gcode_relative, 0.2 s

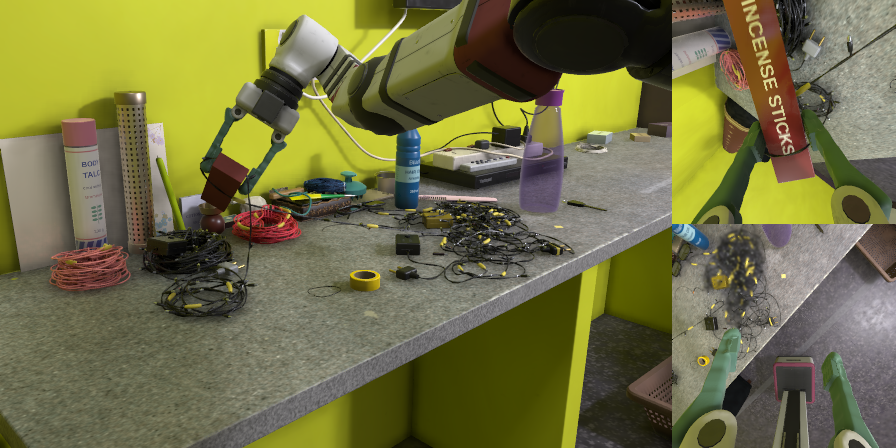R 620 -50 300, 22 12 -97, -31 -93 -18, 100. L 484 545 164, -27 51 -82, 3 -85 -53, 43. Camera -392 372 355, 96 3 -29, 3 -100 0

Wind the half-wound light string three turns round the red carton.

T2 G91 G1 X0.8 Y-6.6 Z3.2 A7.0 B3.3 C-1.2 S33.5
